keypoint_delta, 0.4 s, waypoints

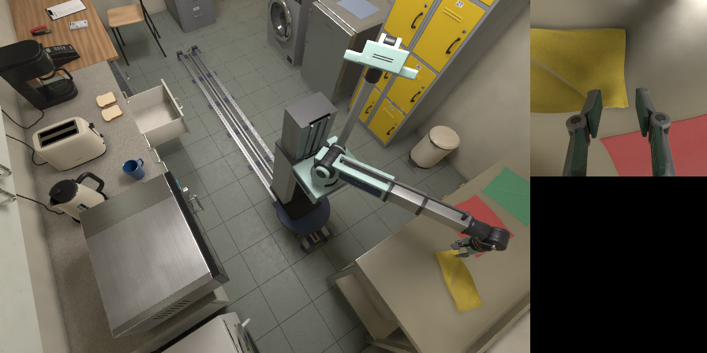R 916 1214 233, 0 100 0, -14 0 99, 36. Base. Camera 2154, 1 89 45, 100 -1 0

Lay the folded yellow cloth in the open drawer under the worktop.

R500564495500500499501500500 B500500500
